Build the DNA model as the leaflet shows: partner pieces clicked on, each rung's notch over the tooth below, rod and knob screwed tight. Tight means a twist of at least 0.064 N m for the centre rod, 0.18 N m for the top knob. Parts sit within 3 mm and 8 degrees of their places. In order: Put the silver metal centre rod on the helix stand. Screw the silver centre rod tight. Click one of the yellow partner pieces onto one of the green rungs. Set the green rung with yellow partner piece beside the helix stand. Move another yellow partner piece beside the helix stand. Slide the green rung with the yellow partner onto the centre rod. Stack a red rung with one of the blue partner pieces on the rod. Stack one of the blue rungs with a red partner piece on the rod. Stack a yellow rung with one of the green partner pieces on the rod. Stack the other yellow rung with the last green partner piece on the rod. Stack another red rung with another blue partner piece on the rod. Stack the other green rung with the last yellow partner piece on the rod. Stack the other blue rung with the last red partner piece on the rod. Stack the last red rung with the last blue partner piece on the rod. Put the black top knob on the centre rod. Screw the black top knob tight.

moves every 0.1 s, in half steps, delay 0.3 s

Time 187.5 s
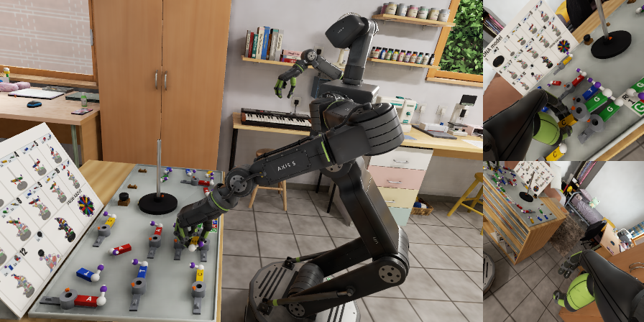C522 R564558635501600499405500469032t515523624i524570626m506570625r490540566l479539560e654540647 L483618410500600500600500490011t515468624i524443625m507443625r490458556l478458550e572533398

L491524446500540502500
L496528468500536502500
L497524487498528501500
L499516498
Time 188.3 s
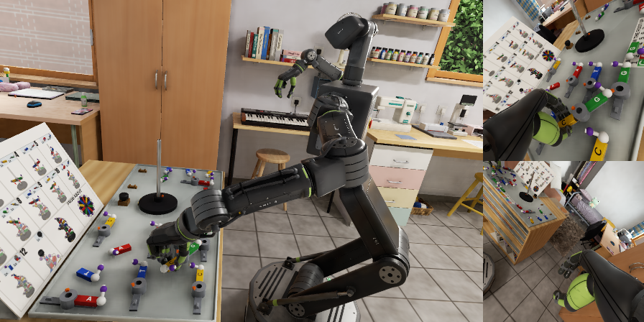C522 R564558635501600499405500469032t515523624i524570626m506570625r490540566l479539560e653541647 L474624395498600500585502448011t515468624i524443625m507443625r490458556l478458550e562551398

Lm498511494r500499500
hold
hold
L499498504
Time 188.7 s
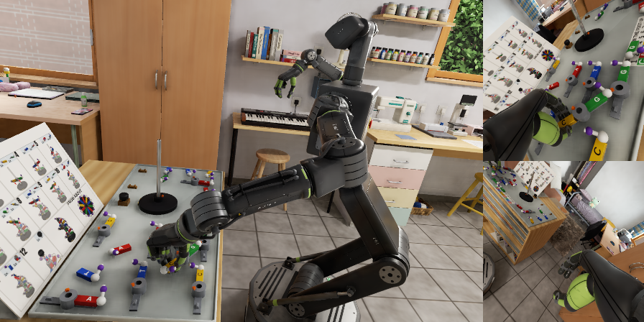C522 R564558635501600499405500469032t515523624i524570626m506570625r490540566l479539560e653541647 L474624395498600501585502448011t515468624i524443625m507443625r490458556l478458550e561551398

hold
hold
hold
L501512502
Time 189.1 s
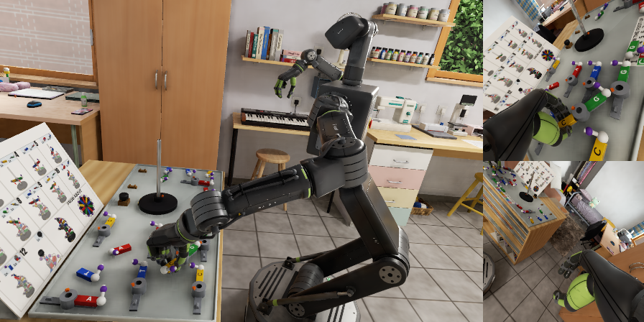C522 R564558635501600499405500469032t515523624i524570626m506570625r490540566l479539560e653541647 L474624395498600500585502448011t515469624i524443625m505443625r490457556l478458550e561551398

L501524502
L500522502
L498516501
L500508500
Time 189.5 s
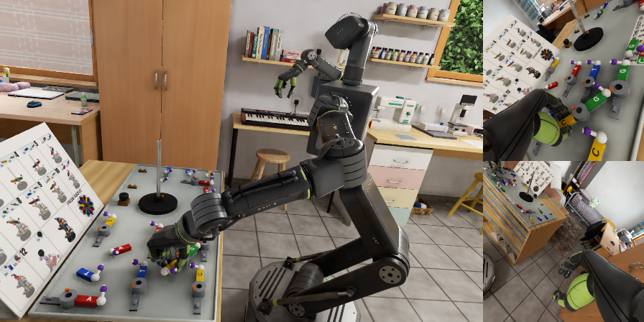C522 R564558635501600499405500469032t515523624i524570626m506570625r490540566l479539560e653541647 L474626396498600500585502448011t515469624i524443625m505443625r490457556l478458550e561552399

hold
hold
L500502500
hold
hold
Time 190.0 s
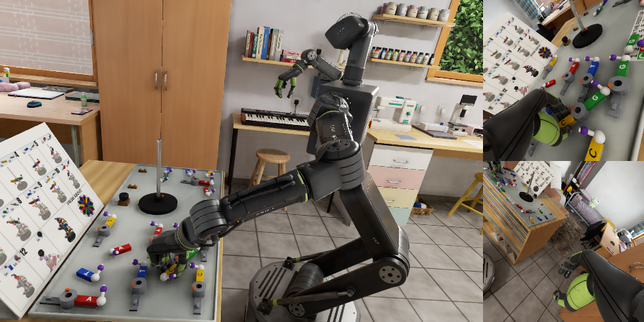C522 R564558635501600499405500469032t515523624i524570626m506570625r490540566l479539560e653541647 L474629396498600501585502448011t515468624i524443625m505443625r490457556l478458550e560553399

L500502502500504500500
Li498511496m500510495
L500502500500504500500
L500498500500502500500
L500482500500498500500
L503458505500494500500
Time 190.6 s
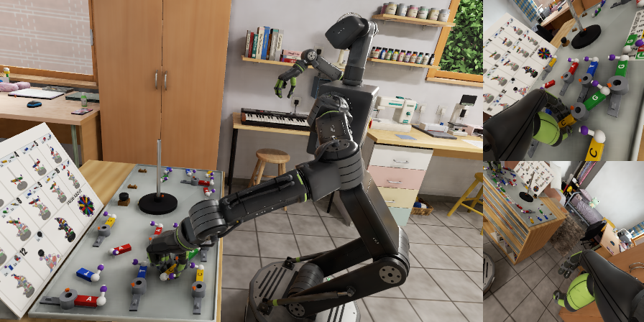C522 R564558635501600499405500469032t515523624i524570626m506570625r490540566l479539560e653541647 L474629396498600501584502446011t515468624i524443625m506443625r490457556l478458550e559553399

L510436527500486500500
L518426552500478500500
L529428575498470500500
L533438591498466500500
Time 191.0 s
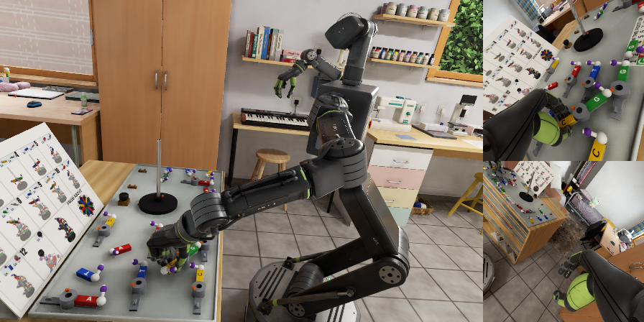C522 R564558634501600499405500469032t515523624i524570626m506570625r490540566l479539560e653541647 L475623396499600501586502449011t515468624i525443625m506443625r490457556l478458550e561551399

L531460592502468499500
L528480587502472499500e511444507
L527492581502472499500e512480503
L525502572502470499500e506510499
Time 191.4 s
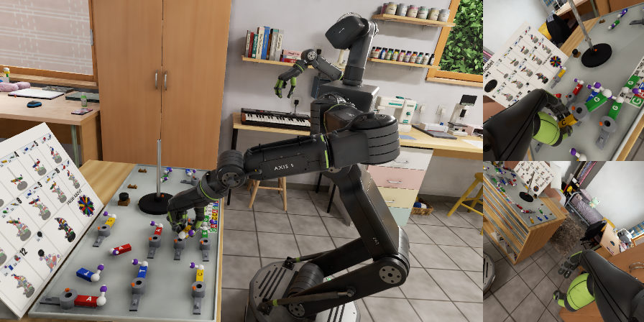C522 R564558635501600499405500469032t515523624i524570626m506570625r490540566l479539560e653541647 L480610410498600499594501466011t515468624i525443625m506443625r490457556l478458550e573537398

L519514558502470500500
L508520533502476500500
L501522511500486500500
L500518502500494500500
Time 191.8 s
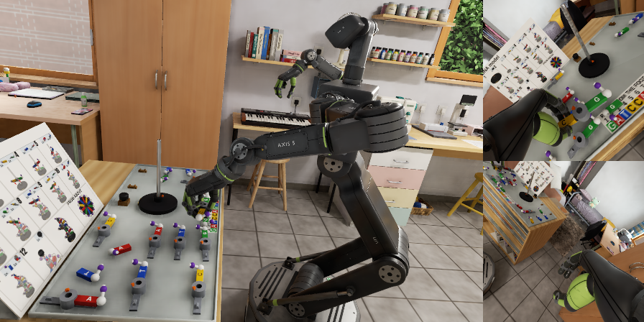C522 R564558635501600499405500469032t515523624i524570626m506570625r490540566l479539560e654540647 L487608430499600500600500490011t515468624i525443625m506443625r490457556l478458550e575531398

L500510500
hold
hold
L488496522498476500500t501479493m500509496
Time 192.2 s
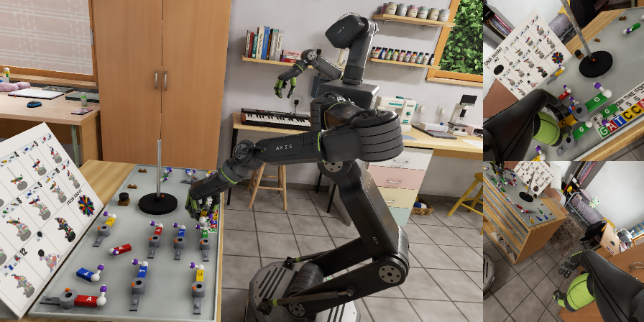C522 R564558635501600499405500469032t515523624i524570626m506570625r490540566l479539560e654540647 L488613432499600500600501499011t515468624i525443625m506443625r490457556l478458550e574535398

L472494545494450499500t500491497i499505498m500504498
L454488569492436498500t500501500i500499500m500499500
L443484587492428498500t501503500i500497500m499498500
L437484598492424498500t501504500i500495500m499496500
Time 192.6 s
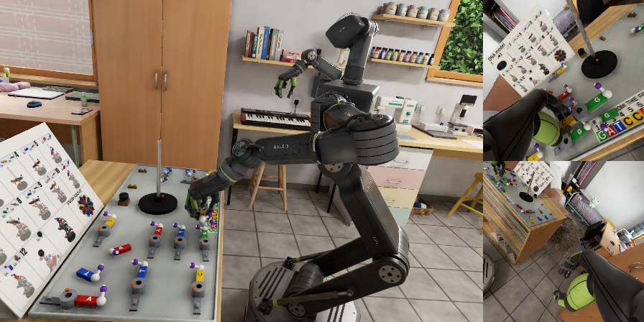C522 R564558635500600499405500469032t515523624i524570626m506570625r490540566l479539560e654540647 L486613435500600499599501512011t515469624i525443625m507443625r490457556l478458550e572537398

L439484598490424498500t500510500i501487500m500487500r500501502l500501501
L444488591491424496500i500489500m500487500r500502506l501502505
L451494581493426496500t500504500i499493500m500492500r500501504l501502504e367506620
L470506556495440497500t500499500m500498500r500503504l501501506e412502596
